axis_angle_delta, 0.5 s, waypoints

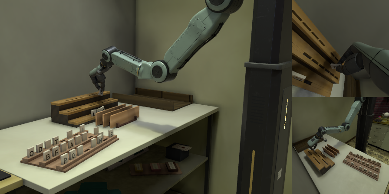R 835 -94 151, 9 -40 -91, 99 0 10, 0, tips 19 46 149, 22 68 151, 8 54 78, -14 50 70. Base. Camera -456 1198 477, 59 -78 -20, -80 -60 1

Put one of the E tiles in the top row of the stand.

position: 4.8 -0.2 0.9; rotation: -0.99 -0.12 -0.01 17.8; gripper: 0.0; thumb: 0.2 0.8 -0.2; index: 0.1 -0.8 -0.2; middle: 0.0 0.0 0.0; ring: 0.0 0.0 0.0
base: 0.0 0.0 0.0
